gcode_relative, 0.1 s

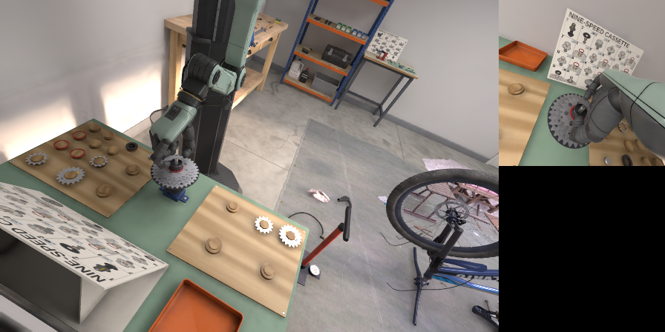R 440 -313 145, 17 5 -98, 44 -90 3, 28, tips 22 24 129, 22 89 130, 8 52 90, -13 49 79. Base. Camera 900 -448 637, -56 48 -68, 43 87 26

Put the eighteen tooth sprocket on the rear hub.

G91 G1 X-0.1 Y0.0 Z0.6
